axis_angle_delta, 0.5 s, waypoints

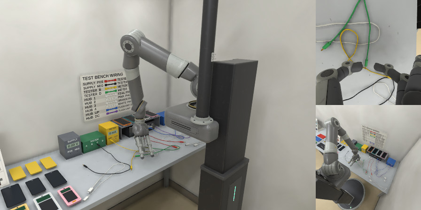R 422 99 50, -5 2 -100, -94 33 5, 28, tips 0 -27 158, 30 125 157, 0 24 160, -30 125 157. Base. Camera -559 854 721, 71 -64 -30, -67 -74 1

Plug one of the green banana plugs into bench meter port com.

position: 0.0 -0.1 -2.3; rotation: -0.04 0.07 1.00 0.8; gripper: 1.9; thumb: 0.0 0.4 -0.1; index: 0.0 -0.3 0.3; middle: 0.0 -0.6 -0.2; ring: 0.0 -0.4 0.4
base: 0.0 0.0 0.0
